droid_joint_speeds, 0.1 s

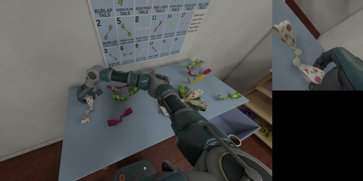R joints 73 12 -77 77 87 -61 -44, 553 161 915, 18 1 -98, -17 98 -2, 32, tips 15 22 124, 24 69 126, 6 68 125, -10 43 56, -22 42 51. Torso joints 689. Base. Head -17 49. Camera 129 -24 1408, 63 -20 -75, -30 -96 0

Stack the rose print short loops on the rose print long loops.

[0.05, 0.69, 0.20, 0.72, 0.08, -0.19, 0.20, 0.82, 0.000, 0.000, 0.000, 0.000, 0.000, 0.000, 0.000, 0.000, 0.000, 0.000, 0.000, 0.000, 0.000, 0.000, 0.000, 0.000, 0.000, 0.000, 0.00, 0.00, 0.00]
